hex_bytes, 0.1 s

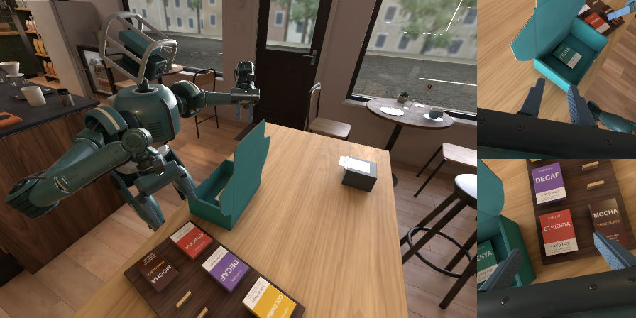R -158 462 421, 44 84 -33, -62 1 -79, 109. L 35 360 792, 1 73 -69, -100 1 0, 35. Base. Camera 593, 2 57 82, 100 -3 0

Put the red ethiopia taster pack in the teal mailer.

8007FB81E80080080002D800800800800800800AE1800800800
